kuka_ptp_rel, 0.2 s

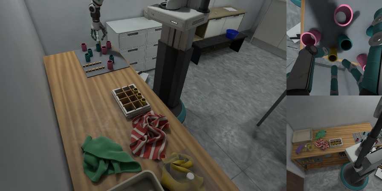R joints 65 65 81 0 35 -12, 310 -543 107, 0 0 -100, 60 -80 0, 42, tips 0 -29 147, 113 -37 129, 17 23 147, -17 23 146, -112 -36 129. Torso joints 867. Base. Camera 1054 738 769, -54 -50 -68, -71 70 5

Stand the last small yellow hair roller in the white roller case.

PTP_REL {A1 0.86, A2 2.83, A3 -4.15, A4 -0.30, A5 1.49, A6 -0.12}
GRIP(42.2)
